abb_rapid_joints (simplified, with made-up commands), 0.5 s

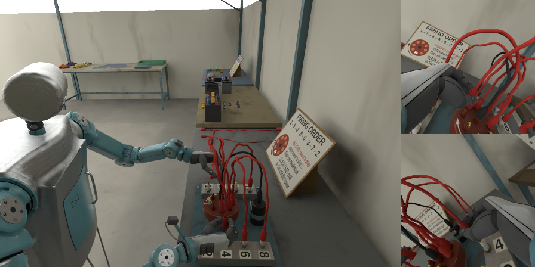R joints 30 36 -40 109 -14 -28 140, 589 -107 141, 51 85 -13, 86 -51 -1, 12, tips 15 34 124, 21 61 125, 4 62 125. L joints 38 31 -29 105 37 -38 80, 615 103 176, 32 -87 -36, -95 -32 -7, 12, tips 14 -32 124, 20 -59 125, 5 -59 125. Torso joints 267. Base. Camera 439 -662 699, 13 90 -41, 99 -15 -2
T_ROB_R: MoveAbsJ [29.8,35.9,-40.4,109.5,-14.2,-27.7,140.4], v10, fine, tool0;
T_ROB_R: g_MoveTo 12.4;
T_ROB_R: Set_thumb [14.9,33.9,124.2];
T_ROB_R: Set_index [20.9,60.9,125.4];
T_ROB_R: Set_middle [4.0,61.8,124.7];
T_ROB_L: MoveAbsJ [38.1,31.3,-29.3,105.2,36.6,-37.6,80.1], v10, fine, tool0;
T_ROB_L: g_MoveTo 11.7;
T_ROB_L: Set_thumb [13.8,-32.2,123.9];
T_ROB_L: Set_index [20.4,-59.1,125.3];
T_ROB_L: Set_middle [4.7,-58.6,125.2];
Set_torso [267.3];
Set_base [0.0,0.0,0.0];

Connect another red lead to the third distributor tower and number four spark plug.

T_ROB_R: MoveAbsJ [29.9,35.9,-40.5,109.5,-14.1,-27.8,140.3], v10, fine, tool0;
T_ROB_R: g_MoveTo 0.4;
T_ROB_R: Set_thumb [17.3,53.9,117.2];
T_ROB_R: Set_index [20.2,46.4,119.9];
T_ROB_R: Set_middle [4.3,55.3,122.1];
T_ROB_L: MoveAbsJ [38.5,28.1,-30.1,103.4,33.7,-37.7,80.2], v40, fine, tool0;
T_ROB_L: g_MoveTo 0.2;
T_ROB_L: Set_thumb [17.2,-50.7,116.9];
T_ROB_L: Set_index [20.2,-47.0,121.1];
T_ROB_L: Set_middle [4.9,-53.8,123.4];
